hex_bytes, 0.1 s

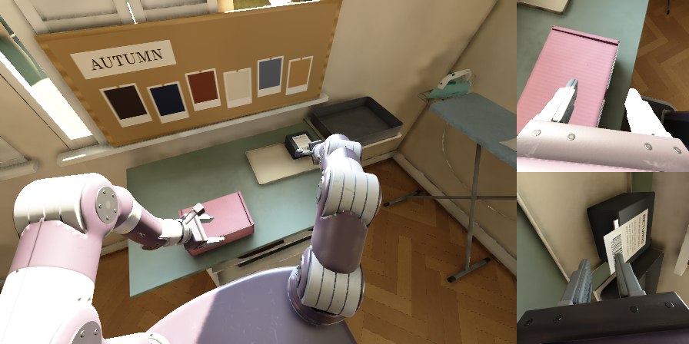R 246 748 715, -3 73 68, -25 -67 70, 36. L -148 697 314, 52 76 39, 48 12 -87, 71. Base. Head -22 51. Camera 1641, 0 78 63, 100 0 0

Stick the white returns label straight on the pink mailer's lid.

80682F83E8088138029ED8008008008008008003D6800800800800800
